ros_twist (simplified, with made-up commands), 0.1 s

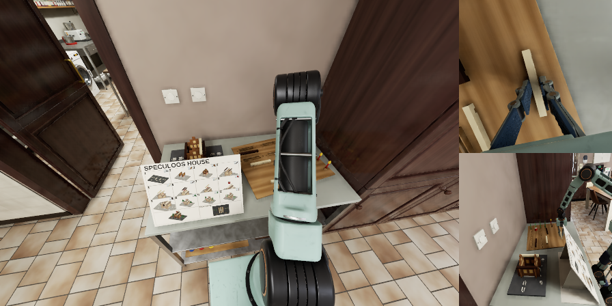R 466 -256 34, 1 -18 -98, -100 -4 0, 19. Base. Camera 1 122 742, 71 -11 -70, -16 -99 0

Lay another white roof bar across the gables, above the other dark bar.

twist: {linear: {x: 0.000, y: 0.000, z: 0.000}, angular: {x: 0.00, y: 0.00, z: 0.00}}
gripper: {position: 0.008}
cmd_vel: {linear: {x: 0.000, y: 0.000}, angular: {z: 0.00}}
